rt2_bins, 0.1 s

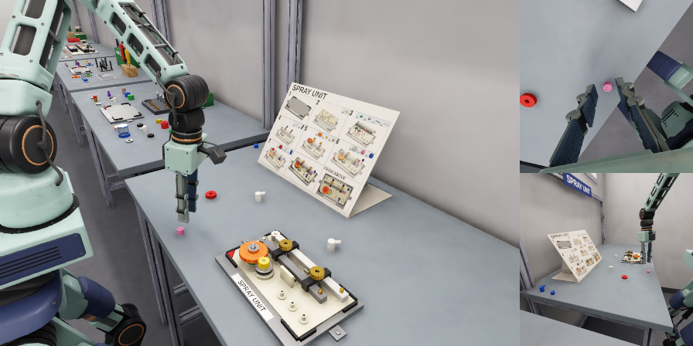R 316 -64 80, -8 8 -99, -72 -70 1, 34. Base. Camera 102 -713 525, 48 74 -47, 84 -55 -1

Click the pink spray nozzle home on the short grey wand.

0 127 130 126 128 128 128 193 128 128 128
